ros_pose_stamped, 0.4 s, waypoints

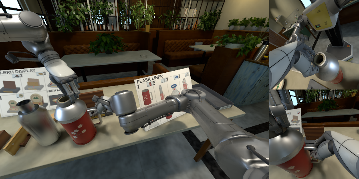R 533 78 143, 6 64 -76, 99 -10 0, 0, tips 18 46 134, 26 56 135, 7 56 135, -11 45 65. L 534 155 263, 0 0 -100, 70 72 0, 29, tips 15 -29 133, 25 -82 135, 6 -66 131, -11 -47 60. Base. Camera 141 -21 519, 81 -21 -55, -25 -97 0
right_pose: {position: {x: 0.5328, y: 0.0783, z: 0.1434}, orientation: {x: -0.697, y: -0.629, z: -0.254, w: 0.232}}
right_gripper: {position: 0.0000}
right_thumb: {thumb_x: 0.0178, thumb_y: 0.0458, thumb_z: 0.1335}
right_index: {index_x: 0.0258, index_y: 0.0555, index_z: 0.1354}
right_middle: {middle_x: 0.0066, middle_y: 0.0560, middle_z: 0.1355}
right_ring: {ring_x: -0.0111, ring_y: 0.0445, ring_z: 0.0648}
left_pose: {position: {x: 0.5337, y: 0.1545, z: 0.2631}, orientation: {x: 0.376, y: 0.927, z: 0.000, w: 0.003}}
left_gripper: {position: 0.0292}
left_thumb: {thumb_x: 0.0151, thumb_y: -0.0288, thumb_z: 0.1326}
left_index: {index_x: 0.0253, index_y: -0.0823, index_z: 0.1355}
left_middle: {middle_x: 0.0065, middle_y: -0.0661, middle_z: 0.1314}
left_ring: {ring_x: -0.0107, ring_y: -0.0470, ring_z: 0.0603}
base: {forward: 0.0000, left: 0.0000, turn_left: 0.000}

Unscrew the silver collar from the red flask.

right_pose: {position: {x: 0.5335, y: 0.0757, z: 0.1427}, orientation: {x: -0.697, y: -0.632, z: -0.251, w: 0.230}}
right_thumb: {thumb_x: 0.0212, thumb_y: 0.0748, thumb_z: 0.1189}
right_index: {index_x: 0.0218, index_y: 0.0406, index_z: 0.1284}
right_middle: {middle_x: 0.0056, middle_y: 0.0410, middle_z: 0.1265}
right_ring: {ring_x: -0.0110, ring_y: 0.0455, ring_z: 0.0628}
left_pose: {position: {x: 0.5338, y: 0.1553, z: 0.2612}, orientation: {x: 0.373, y: 0.928, z: -0.003, w: 0.002}}
left_gripper: {position: 0.0142}
left_thumb: {thumb_x: 0.0150, thumb_y: -0.0425, thumb_z: 0.1289}
left_index: {index_x: 0.0241, index_y: -0.0674, index_z: 0.1326}
left_middle: {middle_x: 0.0066, middle_y: -0.0648, middle_z: 0.1317}
left_ring: {ring_x: -0.0107, ring_y: -0.0471, ring_z: 0.0603}
base: {forward: 0.0000, left: 0.0000, turn_left: 0.001}
